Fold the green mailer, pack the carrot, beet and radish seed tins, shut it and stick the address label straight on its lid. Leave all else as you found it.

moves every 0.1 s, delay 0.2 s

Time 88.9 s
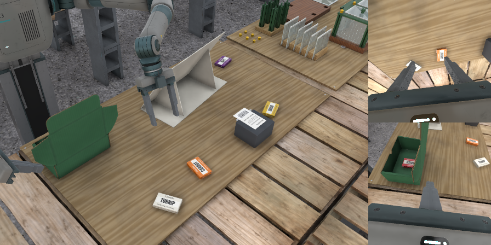C543 R386736445550571550571500429000e280697456 L490726492523591466581501558084e478661600

L557552468
L551552472
L536542481
L521529489
L508515495
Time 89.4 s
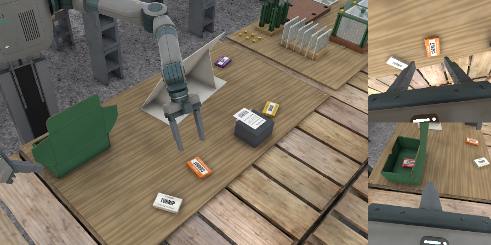C543 R386736445550571550571500429000e280697456 L513745479525589462582501557084e473674587

hold
hold
L499500501
hold
hold
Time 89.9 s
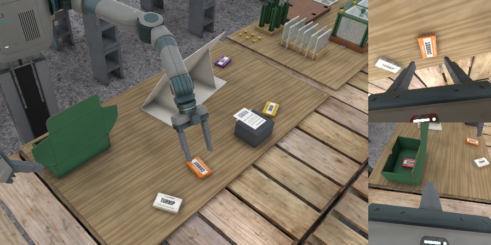C543 R386736445550571550571500429000e280697456 L519752476527588461582500557084e469679581

hold
hold
L498498502
hold
hold
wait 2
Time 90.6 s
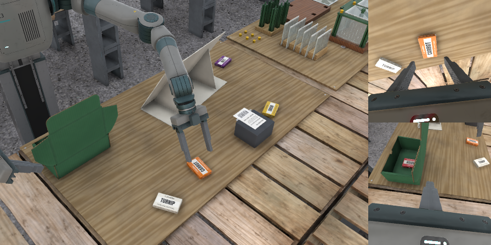C543 R386736445550571550571500429000e280697456 L518753476527588461582500557084e469679581

Le497493491
Le497487490
L499498501e496481488
Le495480489
Le494480487
Re505498500 Le493482487
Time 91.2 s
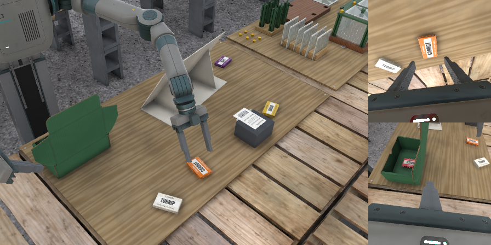C543 R386736445550571550571500429000e280697456 L518753476527588461582500557084e469676581

Le491483485
Le491485485
Le490484484
Le490485484
Le490485484
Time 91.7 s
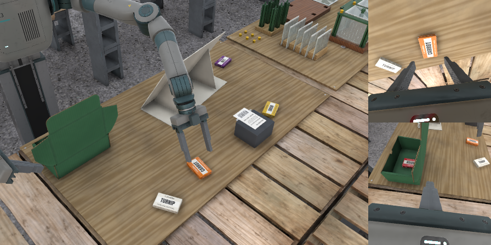C543 R386736445550571550571500429000e280697456 L518752476527588461582500557084e468668578

Le484472475
hold
hold
hold
hold
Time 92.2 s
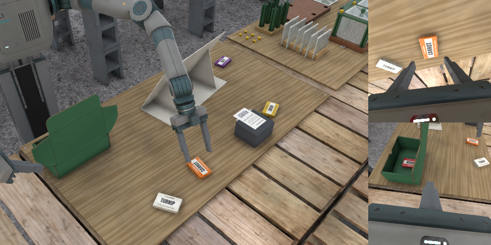C543 R386736445550571550571500429000e280697456 L518753476526588461582500557084e466661574

hold
hold
hold
L498508502502497501500
L498517502503494502500e493526487
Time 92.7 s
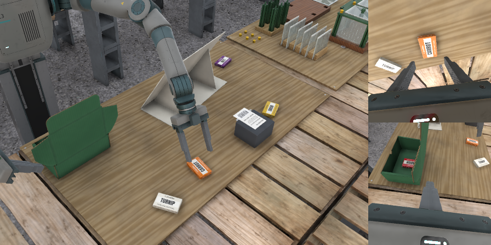C543 R386736445550571550571500429000e280697456 L519752476527588461582500557084e465659573

L498525503504491503500e491535483
L498528503504490503500e489539482
L499525503504491503500e487537483
Re505502500 L498520503503493502500e488532484
L498512503
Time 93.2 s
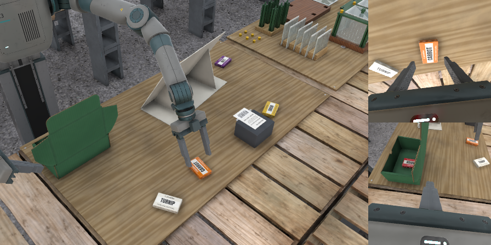C543 R386736445550571550571500429000e280697456 L518760476527591467577500564084e463666570

hold
hold
hold
hold
L499505501
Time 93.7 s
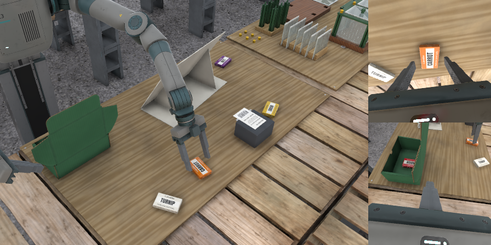C543 R386736445550571550571500429000e280697456 L518764477527592471574500568084e461672567

L499511501e494522493
L499515502
L499514502
L499510503
L498507502500500500460
L498503502500500500460
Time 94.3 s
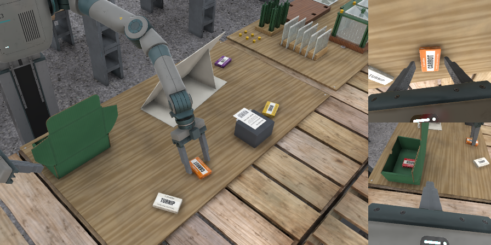C543 R386736445550571550571500429000e280697456 L518768476527592471574500568084e460677567

L498501502500500500460
L498501502500500500490
L498501502500500500490
L498501502500500500490
L498500502
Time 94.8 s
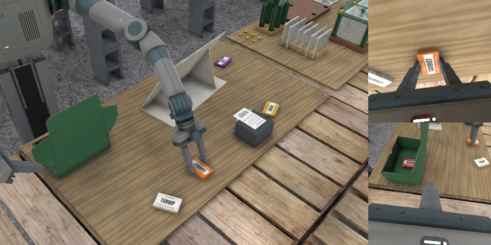C543 R386736445550571550571500429000e280697456 L518770476527592471574500568055e460679566

L498494503
L497486504
L494473507
L488461510e516470519
L477455518500500501500e521459530
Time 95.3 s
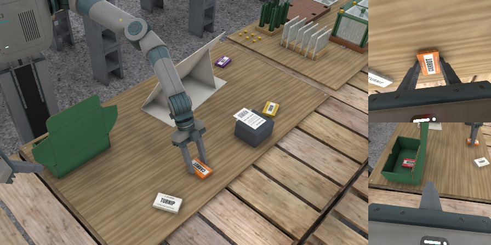C543 R386736445550571550571500429000e280697456 L518769476527592471574499568055e460678567

L465455526e525459538
L454459535501500502500e524457543
L443467543e523463548
L437474549502500502500e520470548
L433480552502500502500
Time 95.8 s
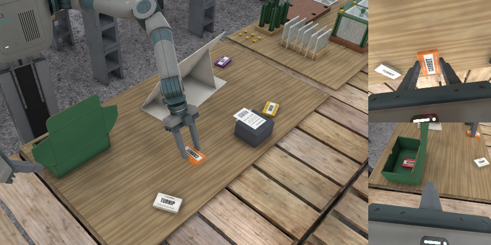C543 R386736445550571550571500429000e280697456 L509754483527592471574500568055e469661580

L432483555502499502500
L432486556502499503500
L433488557e507481533
L433490558502499503500e505483529
L433490559e503483526
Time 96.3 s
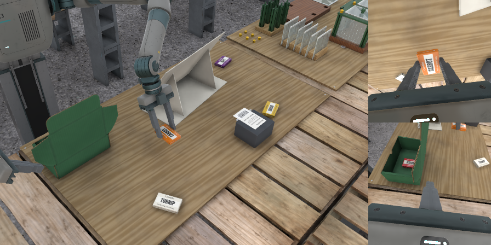C543 R386736445550571550571500429000e280697456 L485746502526593472573500568055e476650598

L433492559502499501500
L432492557502499501500
L430493554
L427493547e496494492
L422494538501499500500e492492474
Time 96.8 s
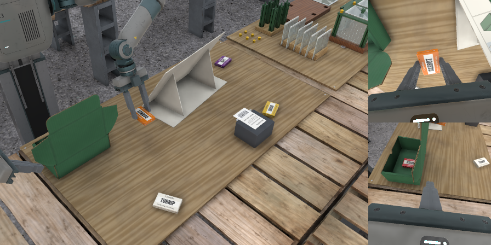C543 R386736445550571550571500429000e280697456 L460743523525593474572500569055e478643610

L419495522500499500500e484493450
L418497504500499499500e476496429
L421499482499499499500e466498414
L426501465e457501409
L433503450499500499500e451504412
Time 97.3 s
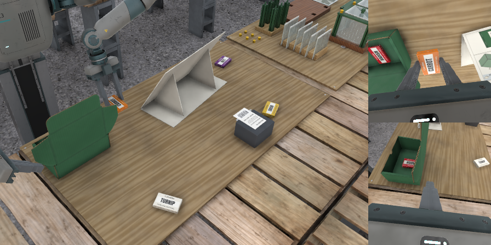C543 R386736445550571550571500429000e280697456 L431740536525593474571500570055e474641600

L439505441498500499500e448507419
L447508435498500499500e448512428
L454510430e451515438
L464510434498500500500
L474509445
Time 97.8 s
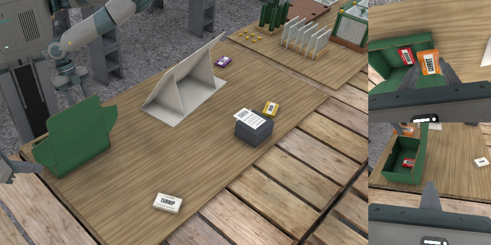C543 R386736445550571550571500429000e280697456 L406742517528592474571499571055e456641566

L485506463
L493503480
hold
hold
hold
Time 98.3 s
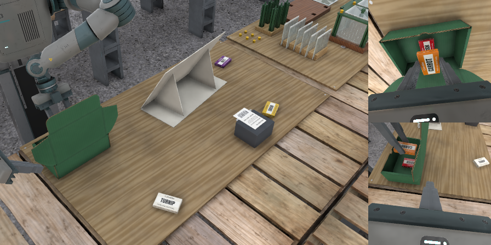C543 R386736445550571550571500429000e280697456 L395746497528592473571499571055e444646552

hold
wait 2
L501499502
hold
hold
L501499501
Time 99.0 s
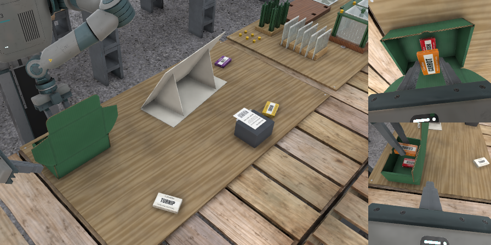C543 R386736445550571550571500429000e280697456 L395746497528592472571500571055e443647552

hold
hold
hold
L501503501
L504519497
L508537494e499529493
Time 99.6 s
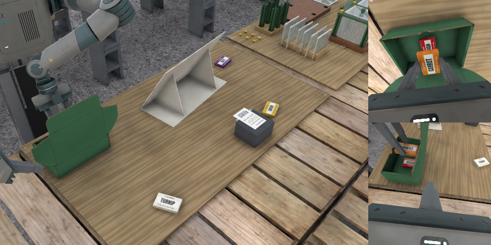C543 R386736445550571550571500429000e280697456 L396746497528592472571500571055e444647552

L509546493e500534493
L508544494
L504535497499500500500
L502526500
L500517501
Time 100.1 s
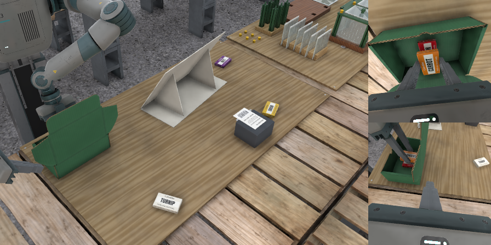C543 R386736445550571550571500429000e280697456 L398758494528592473571500571055e444655550

L500511501
hold
L500502501500500500523
hold
hold
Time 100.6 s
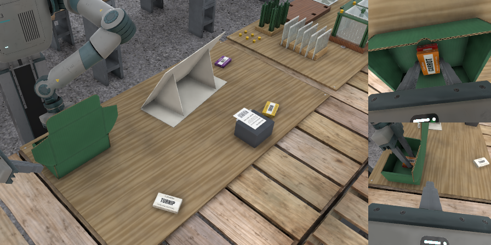C543 R386736445550571550571500429000e280697456 L399765494528592472571500571055e443661549

hold
L500499502
hold
L500497502
L500485501
L500471501e502479504
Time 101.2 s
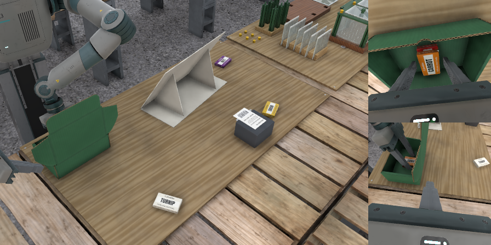C543 R386736445550571550571500429000e280697456 L399766494528592472571500571078e443661549

L500459501e501470505
L501455503e503467508
L508461511e508471513
L518469522
L533476537
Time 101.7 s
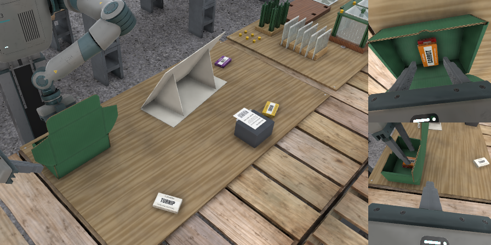C543 R386736445550571550571500429000e280697456 L398754494528592472571500571078e444654551

L545481551e543483550
L553485561e548485561
L557487566500499500503e548486569
L557490567501499500500
L557491567501498501503
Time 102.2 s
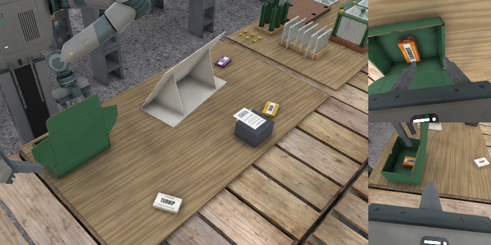C543 R386736445550571550571500429000e280697456 L413746509528592472571500571078e456645565

L557492567502498501500e542496589
L558492567502498502503e536497596
L558493568502498502500e528497599
L557494568503497502504
L557494568503497502500
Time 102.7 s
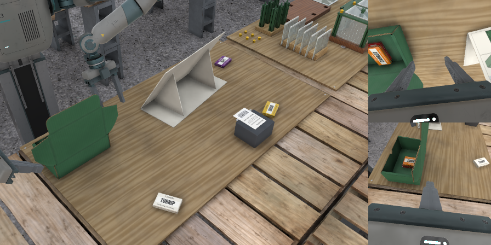C543 R386736445550571550571500429000e280697456 L435742534527593473569501572087e474642597

L556494567503497502503
L556495566502497502500
L555495564502497502504e494537608
L555496565502497502500e486548605
L557495566503497502504e479550599
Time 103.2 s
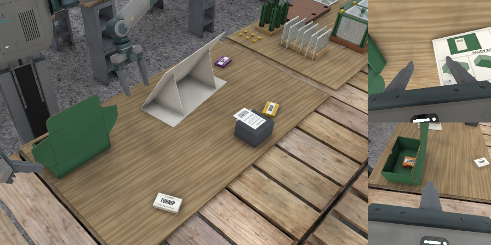C543 R386736445550571550571500429000e280697456 L457740560525594477567501574098e480645640

L558495567503496502500e473544589
L558495568503496502504
L557495568503496502500
L557495568503497502503
L557495567503497502500e468529548
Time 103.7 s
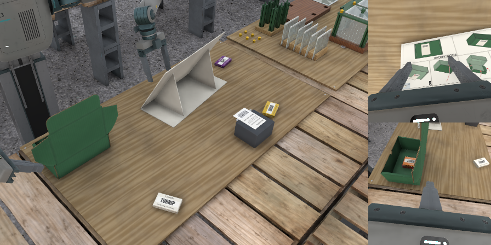C543 R386736445550571550571500429000e280697456 L480739584522596480564501577106e472663679

L558495567503497501503e471528539
L557495566503497501500e475527531
L557494566503497501503e480521523
L557495566502497502500
L558494566502498501500
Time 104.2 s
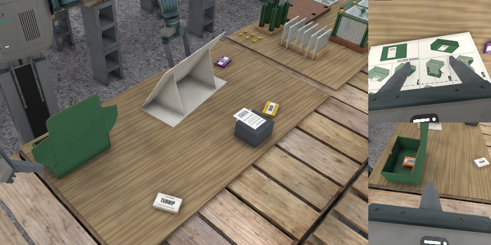C543 R386736445550571550571500429000e280697456 L502737610519597484561501579115e460674699

L558494566502498501500
L558494566502498501503e497502503
L558495565502498500500e502499498
L559497564502498500500e507496493
L562504558e514488486
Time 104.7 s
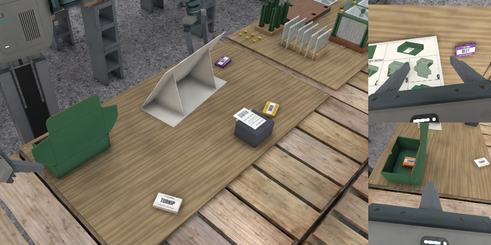C543 R386736445550571550571500429000e281697456 L524736635516598486559502581118e454679705

L564514551e522483477
L563530537
L557542525
L543542515
L527533508
